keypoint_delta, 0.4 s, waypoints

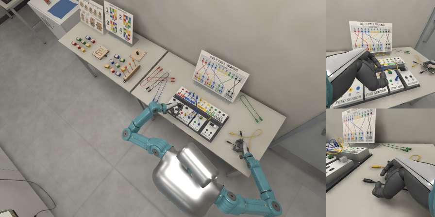R 367 1544 325, -64 67 39, 52 0 85, 11, tips 17 28 106, 18 65 108, 6 43 74. L -39 1326 532, 58 71 -40, -56 0 -83, 9, tips 18 -30 106, 18 -64 108, 6 -44 74. Base. Camera 2387, -12 91 39, 99 13 0

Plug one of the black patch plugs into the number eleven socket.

R479505516504500504495500491t500507498i501493498m500500498 L500500500497500496503500504t500500500m500500500 B500500500
